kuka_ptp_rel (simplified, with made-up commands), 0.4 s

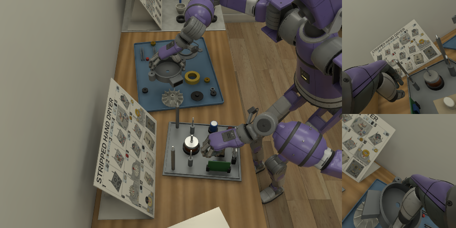R joints 108 72 -80 123 50 -82 77, 504 -311 145, 1 -1 -100, 91 -41 1, 96, tips 16 -19 119, 22 114 119, 4 115 121, -13 110 120. L joints 93 55 -71 122 37 -60 53, 548 120 132, 24 -9 -97, -91 33 -26, 12, tips 15 -33 124, 23 -60 125, 6 -60 126, -10 -40 66. Torso joints 391. Base. Camera 905 560 1027, -27 -57 -78, -90 44 -1

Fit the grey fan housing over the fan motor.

R: PTP_REL {A1 4.49, A2 -13.71, A3 3.51, A4 -1.40, A5 5.93, A6 -2.43, A7 -8.76}
R: SET_thumb({thumb_x -0.6, thumb_y 3.1, thumb_z 0.3})
R: SET_index({index_x -0.5, index_y -2.5, index_z 1.0})
R: SET_middle({middle_x 0.1, middle_y -1.0, middle_z 0.9})
R: SET_ring({ring_x -0.2, ring_y -1.2, ring_z 0.2})
L: PTP_REL {A1 -0.20, A2 -0.03, A3 -0.10, A4 -0.11, A5 -0.18, A6 0.15, A7 0.05}
L: GRIP(11.8)
SET_torso({t1 1.3})
